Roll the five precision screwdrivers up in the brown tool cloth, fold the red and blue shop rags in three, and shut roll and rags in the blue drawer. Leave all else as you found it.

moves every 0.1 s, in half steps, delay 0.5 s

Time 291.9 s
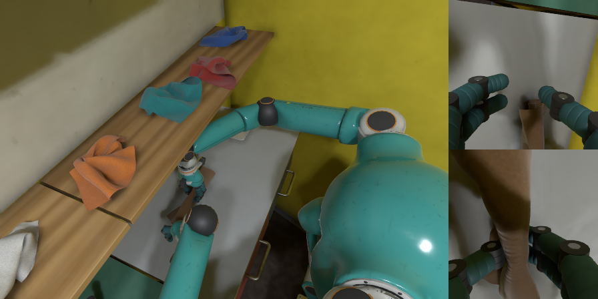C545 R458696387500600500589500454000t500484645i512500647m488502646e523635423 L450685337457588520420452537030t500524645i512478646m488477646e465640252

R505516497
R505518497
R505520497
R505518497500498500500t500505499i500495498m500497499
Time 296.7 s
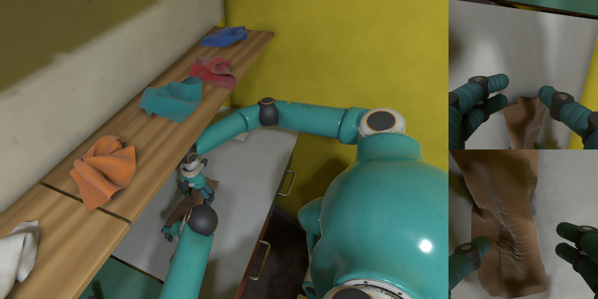C545 R459695385500600500590500456066t500457646i512541647m488541647e524636424 L450685337457588520420452537030t500524645i512478646m488477646e465640252

R488502498498500498500t500512500i500488500m500488500
R483502495499498496500t500512500i500488500m500488500
R477502494499498496500t500503499i500498499m500498499
R475504494499498496500t500506498i500495499m500495499
R474506496499498496500t500501500i500499500m500499500
R476506496499498496500t500504500i500496500m500497500
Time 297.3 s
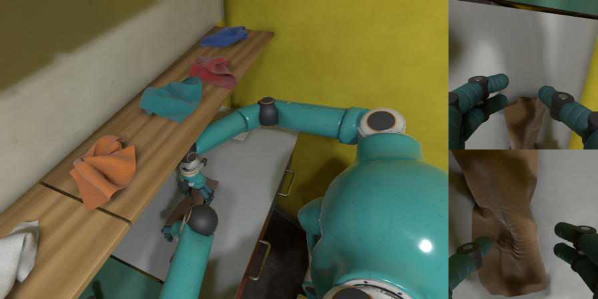C545 R459695385500600500590500456058t500462646i512537647m488537647e523636424 L450685337457588520420452537030t500524645i512478646m488477646e465640252

R477504494499498496500t500506499i500496499m500496499
R478508497498498498500t500501500i500499500m500499500
R482514499t500503500i500497500m500497500
R484518499t500499501i500499501m500499501
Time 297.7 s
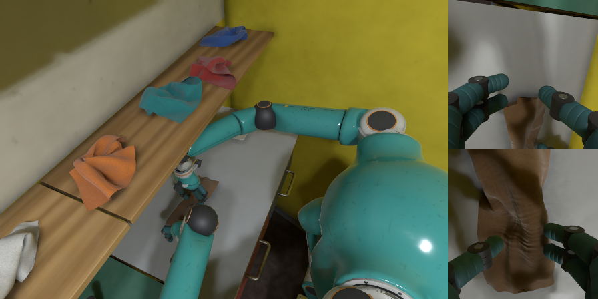C545 R455696384503600499590496457039t500472645i512528646m488527646e520636418 L450685337457588520420452537030t500524645i512478646m488477646e465640252

R484518499t500502500i500499500m500499500
R486514500t500499500
R490510500t500499500
hold
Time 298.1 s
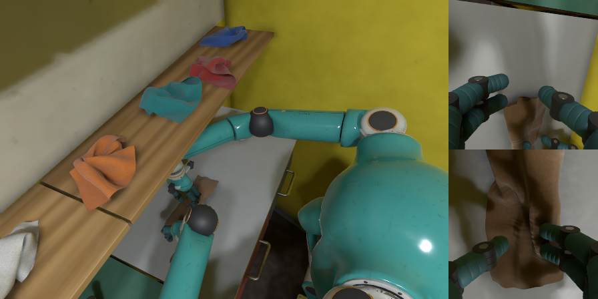C545 R450697383506600497591493458030t500477644i512524646m488524646e516635410 L450685337457588520420452537030t500524645i512478646m488477646e465640252

hold
Ri500501501
hold
hold
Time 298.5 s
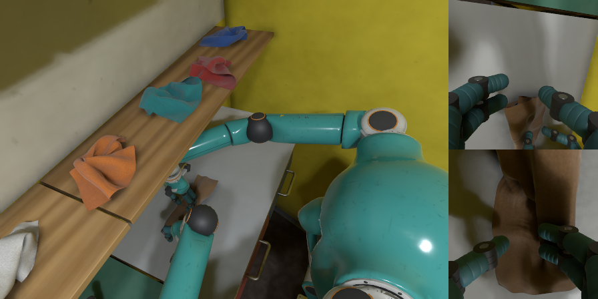C545 R447701383506600497591493459028t500477645i512523646m488523646e515637405 L450685337457588520420452537030t500524645i512478646m488477646e465640252

R500508500
R500514500
R500518500i500499500
R500516500m500500501
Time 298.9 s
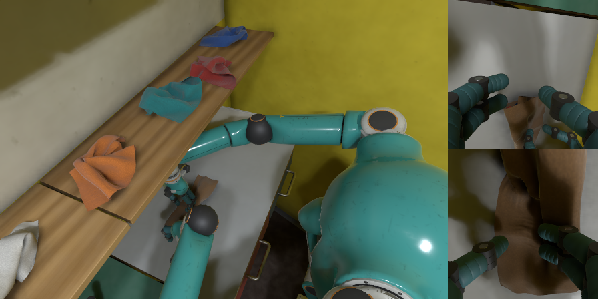C545 R446701383506600497591493459030t500476645i512523646m488523646e514637404 L450685337457588520420452537030t500524645i512478646m488477646e465640252

R500516500
Ri500501500
Ri500502500m500502502
Rm500503502
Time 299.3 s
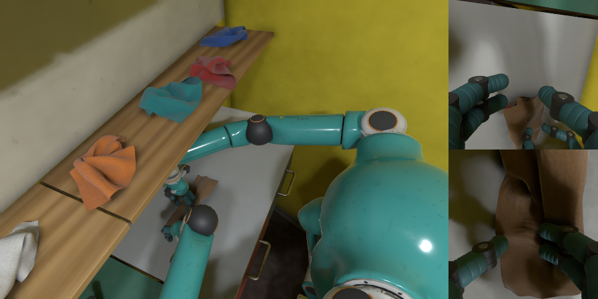C545 R446702383506600497591493458030t500476645i512523647m488523646e514637404 L450685337457588520420452537030t500524645i512478646m488477646e465640252

Ri500503501m500505503
Ri500503501m500506503
R502508498m500507503
Rm500507502
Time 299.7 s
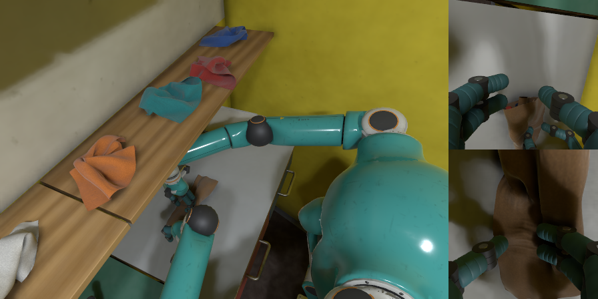C545 R446703383506600497591493459027t500476645i512521646m488521645e514638403 L451685337457588520420452537030t500524645i512478646m488477646e465640252

Rm500507502
Ri500502500
Rm500507501
hold
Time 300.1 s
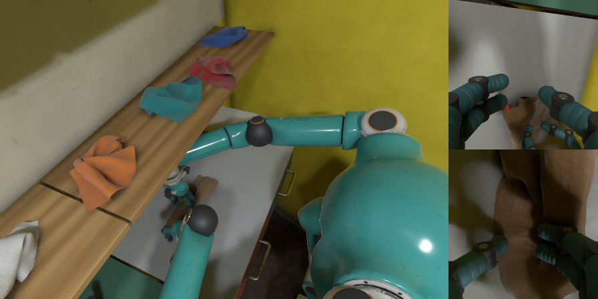C545 R446704383506600497591493459028t500476645i512522646m488520646e514638403 L450685337457588520420452537030t500524645i512478646m488477646e465640252

hold
Rm500506502
hold
hold
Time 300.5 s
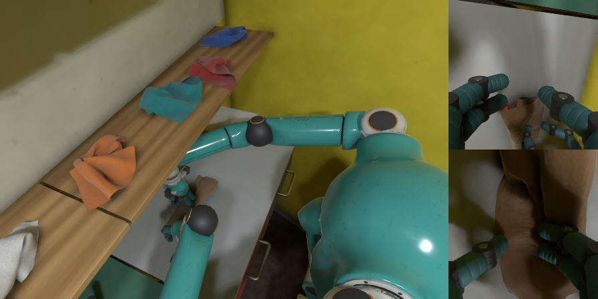C545 R446704383506600497591493459029t500476645i512523647m488522647e514638403 L450685337457588520420452537030t500524645i512478646m488477646e465640252

hold
hold
Ri500500501m500504501
hold
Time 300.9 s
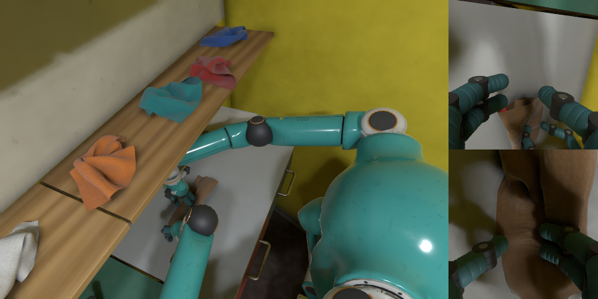C545 R446704383506600497591493458031t500476645i512524646m488524646e514638403 L450685337457588520420452537030t500524645i512478646m488477646e465640252

Ri500499500m500503501
hold
hold
Rm500502501
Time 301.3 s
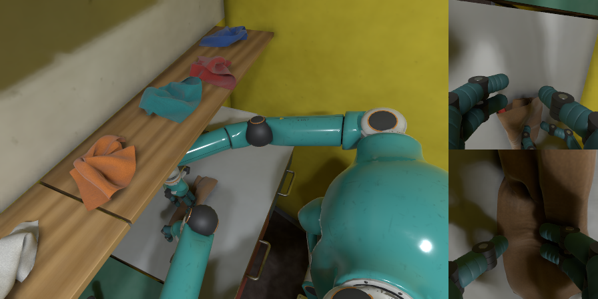C545 R446704383506600497591493458031t500476645i512524646m488524647e514638403 L450685337457588520420452537030t500524645i512478646m488477646e465640252

hold
hold
hold
hold
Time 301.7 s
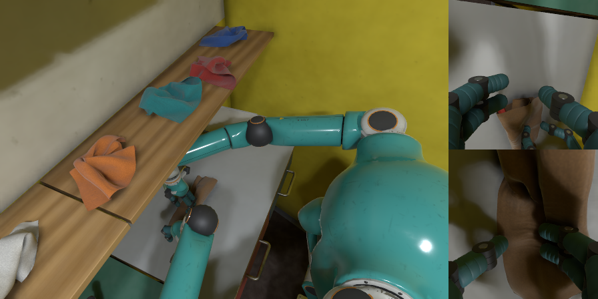C545 R446704383506600497591493458030t500476645i512523647m488524647e514638403 L450685337457588520420452537030t500524645i512478646m488477646e465640252

hold
hold
Rm500502501
hold
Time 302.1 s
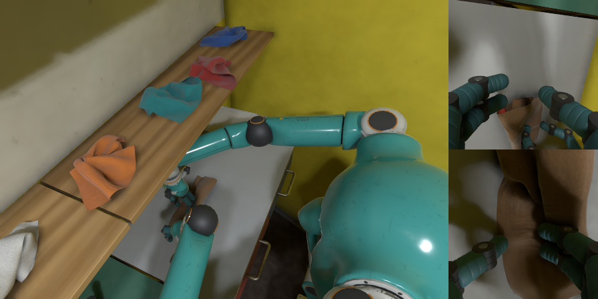C545 R446704383506600497591493459030t500476645i512523647m488523647e514638403 L450685337457588520420452537030t500524645i512478646m488477646e465640252

hold
hold
hold
hold
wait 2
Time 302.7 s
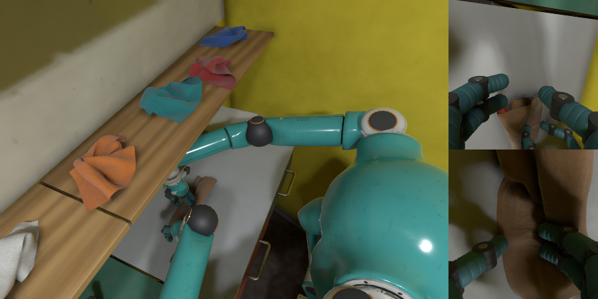C545 R446704383506600497591493459030t500476645i512523647m488523647e514638403 L450685337457588520420452537030t500524645i512478646m488477646e465640252

Ri500501501
hold
hold
Ri500501500
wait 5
Ri500502500
hold
Rm500502500
hold
hold
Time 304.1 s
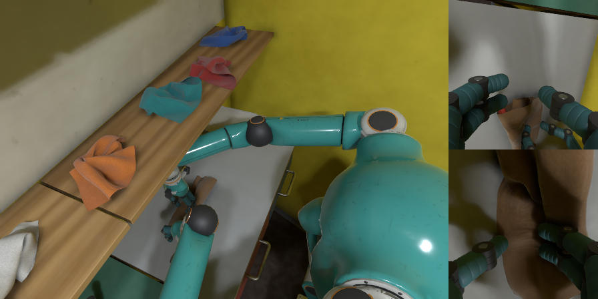C545 R446704383506600497591493459030t500476645i512523647m488523647e514638403 L450685337457588520420452537030t500524645i512478646m488477646e465640252

hold
Rm500502501
hold
R500504500t500504500i500496500m500496500
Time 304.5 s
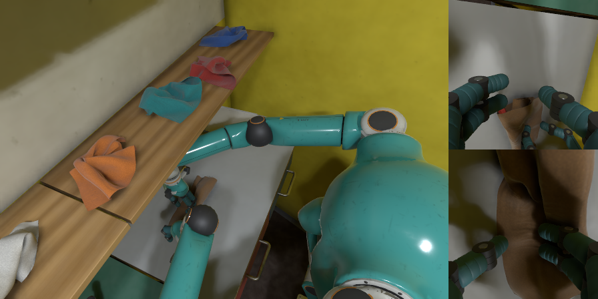C545 R446704383506600497591493459030t500476645i512523646m488523647e514638403 L450685337457588520420452537030t500524645i512478646m488477646e465640252

R500500500
R500496500t500504500i500496500m500495500
R500492500t500501500i500499500m500499500
R498492500t500505499i500496499m500496499
R496494501t500501500i500499500m500499500
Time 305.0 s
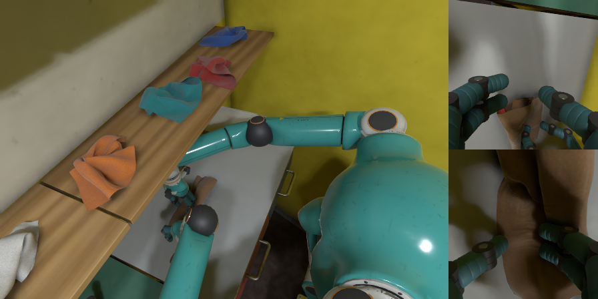C545 R446704383506600497591493459030t500476645i512523646m488523646e514638403 L450685337457588520420452537030t500524645i512478646m488477646e465640252

R494498501t500503499i500497499m500497499
R493500503t500500501i500500501m500500501
R493500503t500503499i500498499m500498499
Rt500498501i500500501m500501501
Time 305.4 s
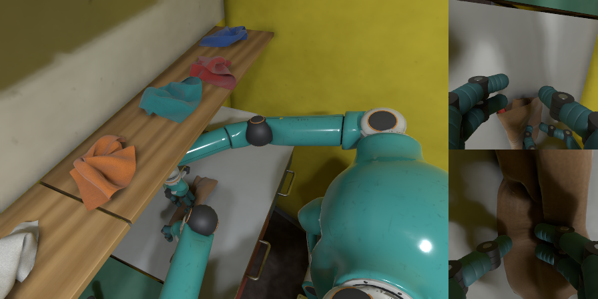C545 R446703383506600497591493459022t500480645i512519646m488519646e514638404 L450685337457588520420452537030t500524645i512478646m488477646e465640252

hold
hold
hold
R500506500
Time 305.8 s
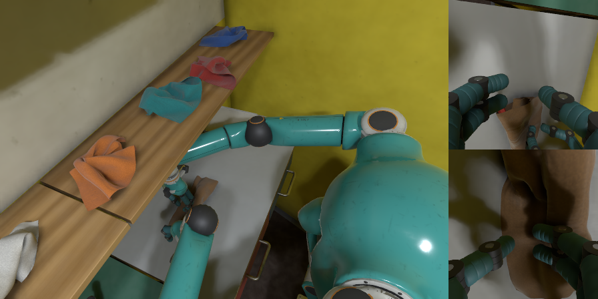C545 R445702383506600497591493459017t500483645i512517646m488517646e514637402 L450685337457588520420452537030t500524645i512478646m488477646e465640252

R500508500
R500510500
R500508500
hold
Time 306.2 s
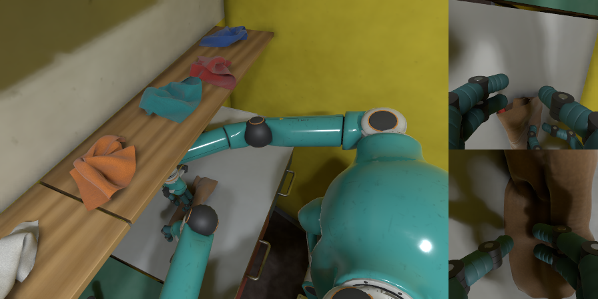C545 R444702383506600497591493459019t500481645i512517647m488518647e514637401 L450685337457588520420452537030t500524645i512478646m488477646e465640252

hold
hold
hold
R500504498
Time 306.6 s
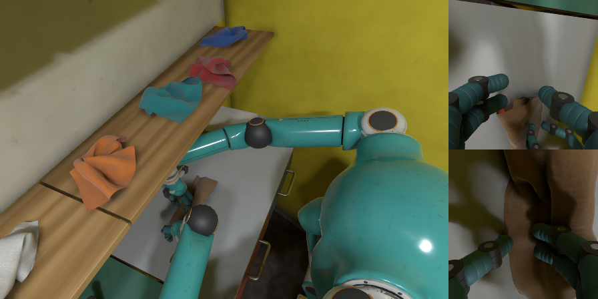C545 R444704383506600497591493459019t500481646i512517647m488518647e514638401 L450685337457588520420452537030t500524645i512478646m488477646e465640252

R500508500
hold
hold
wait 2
R500502500
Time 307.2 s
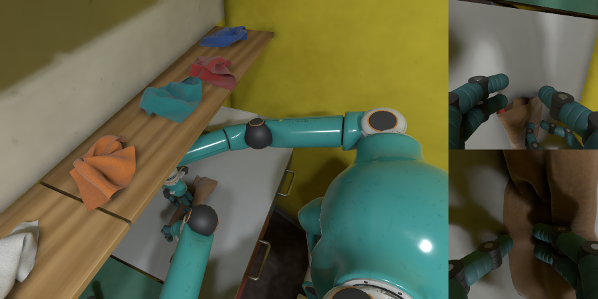C545 R444705383506600497591493459019t500481646i512517647m488518647e514638401 L450685337457588520420452537030t500524645i512478646m488477646e465640252

R500504500
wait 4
R502500498498500498500
R504496499497500495500
R504496499
R507498497
R504504499
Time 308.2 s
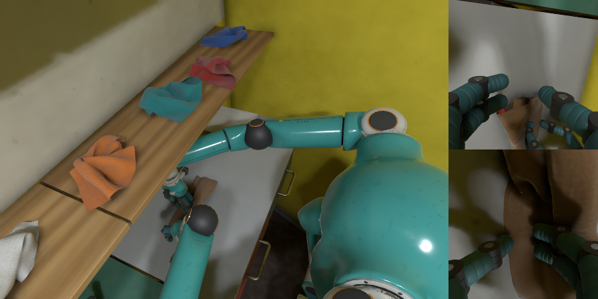C545 R444705383506600497591494459019t500482645i512517647m488518647e514638400 L450685337457588520420452537030t500524645i512478646m488477646e465640252

R502508500
hold
hold
hold
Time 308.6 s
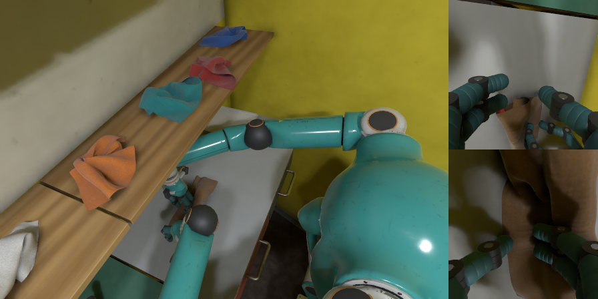C545 R445704383508600496591491459019t500481646i512517647m488518647e513638400 L450685337457588520420452537030t500524645i512478646m488477646e465640252

R502506498t500503501i500496500m500496500
Rt500504501i500494500m500494500
R504506499t500505500i500494500
R504506499t500505500i500494500m500494500
R504506499t500505500i500494500m500494500
R504506499t500504500i500494499m500494499
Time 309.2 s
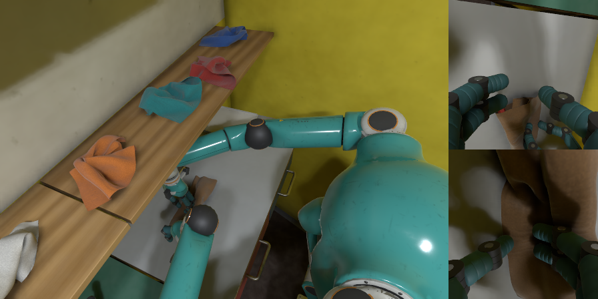C545 R445705383508600496591491459019t500482645i512517647m488518647e514639401 L450685337457588520420452537030t500524645i512478646m488477646e465640252

R504506499t500504500i500494499m500494499
R504506499t500504501i500494500m500495500
R504504499t500503501i500495500m500495500
Rt500504501i500496500m500495500
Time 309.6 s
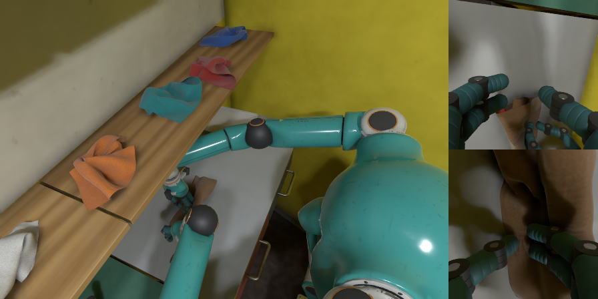C545 R446705383507600496591492459007t500488645i512511647m488512647e514639401 L450685337457588520420452537030t500524645i512478646m488477646e465640252

R504506501t500501499i500498499m500499499
Rt500505498i500495498m500496498
Rt500508497i500492497m500493497
Rt500508497
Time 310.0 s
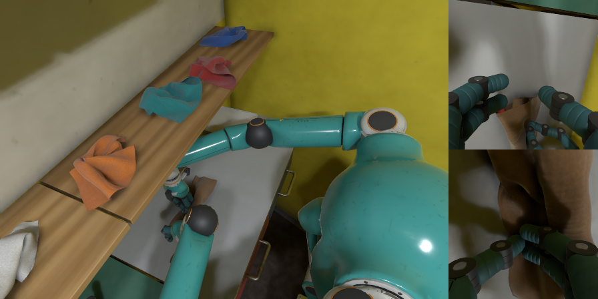C545 R446705382508600496591492459000t500494645i512504647m488505647e514639402 L450685337457588520420452537030t500524645i512478646m488477646e465640252

hold
hold
hold
hold
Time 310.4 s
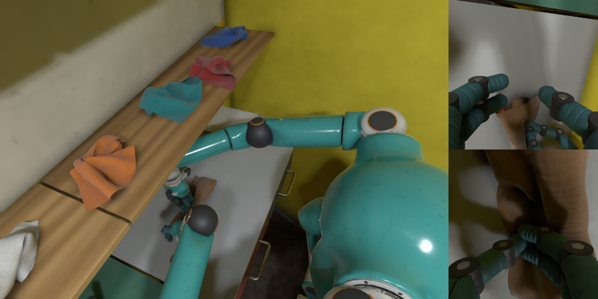C545 R447705382508600496591492459000t500495645i512503647m488504647e514639403 L450685337457588520420452537030t500524645i512478646m488477646e465640252

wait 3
R502498500502500500500e501492506
R502492498502500502500
R502482498501500504500
R502476498503500507500
R506476499503500509500i500494497
R511480498505500509500
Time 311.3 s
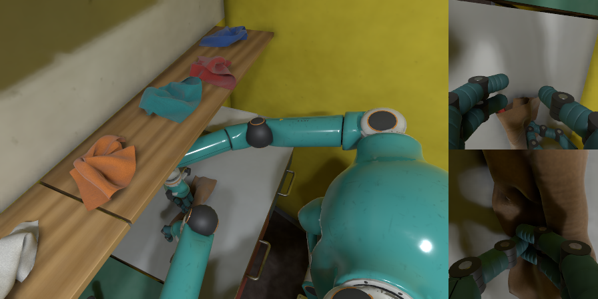C545 R447705382508600496591491459000t500496645i512501647m488503647e514639403 L450685337457588520420452537030t500524645i512478646m488477646e465640252

R514484498505500509500
R515484496505500509500t500499500i500503499m500501499
R511488496503500507500i500503500m500501500
R507492497501500504500i500502500
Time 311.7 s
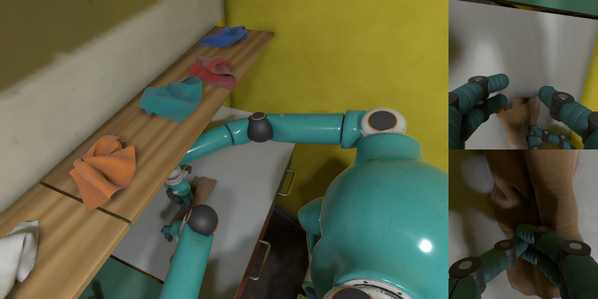C545 R447701382504600498591496459000t500496645i512501647m488503647e515637407 L450685337457588520420452537030t500524645i512478646m488477646e465640252

Rt500501500m500499500
Rm500498499
R500500500
Rt500499500m500499499
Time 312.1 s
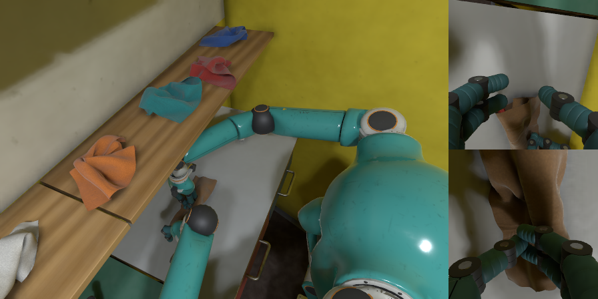C545 R450697381497600502591504459000t500495645i512503647m488504647e518636414 L450685337457588520420452537030t500524645i512478646m488477646e465640252

hold
Rt500500499
Rt500501499i500499499m500498499
hold
Rt500502499i500499499
Rm500497499
hold
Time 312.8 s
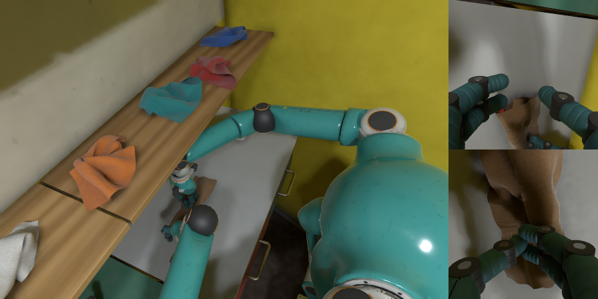C545 R450697381496600502591505459000t500495645i512504647m488505647e519635416 L450685337457588520420452537030t500524645i512478646m488477646e465640252

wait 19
Rt500501499
hold
hold
hold
R500500502500508500500t500499500i500502500m500500499
R500500502500518500500t500488502i500513502m500511501
R499500504498526500500t500479501i500522501m500520501
R499500504498532498500t500476500i500524500m500524500
R499500506498534498500i500518500m500518500
R499500504498534498500t500491500i500510500
R499500504498536498500t500497500i500503500
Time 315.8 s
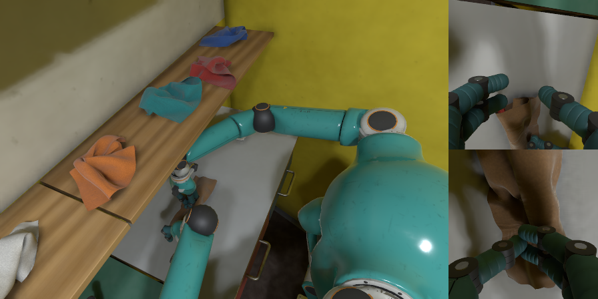C545 R450697381496600502589505455000t500494644i512504646m488504646e519635416 L450685337457588520420452537030t500524645i512478646m488477646e465640252

R499500504498536498500e498494498
R499500504498534498500
R499498504498534498500
R499500504498534498500
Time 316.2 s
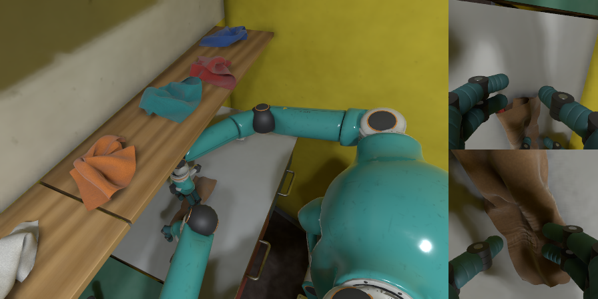C545 R450697382497600502576503436041t500470645i512529647m488528647e519636415 L450685337457588520420452537030t500524645i512478646m488477646e465640252

R499500506498534500500
R499502504498534500500
R499502504498536500500
R497504504500536498500
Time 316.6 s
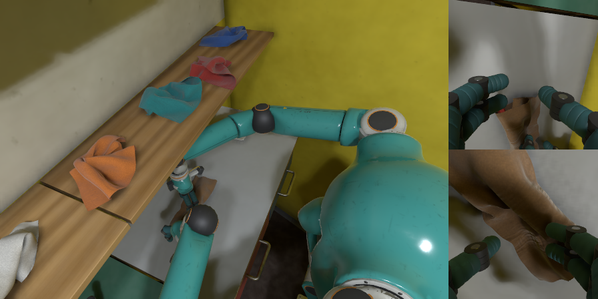C545 R450697383499600501557502418045t500468645i512530647m488530647e518635415 L450685337457588520420452537030t500524645i512478646m488477646e465640252

R497504506500534498500
R497504504500534500500
R499504504500536500500
R499504504500536500500
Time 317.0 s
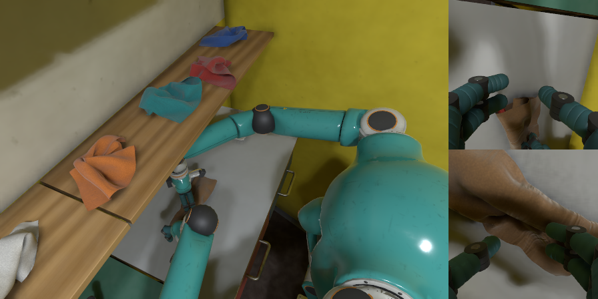C545 R450697384500600500534500406045t500468645i512530647m488530647e518636415 L450685337457588520420452537030t500524645i512478646m488477646e465640252

R499504504500534500500
R499504506500534500500
R499504506500536500500
R497504504500534500500
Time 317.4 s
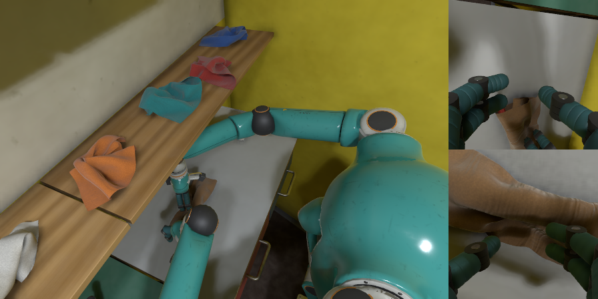C545 R450698385500600500508500400045t500468645i512530647m488530647e518637414 L450685337457588520420452537030t500524645i512478646m488477646e465640252

R497504504500534500500e498496500
R498502502500528500500
R500500502500518500500
R500500502500508500500
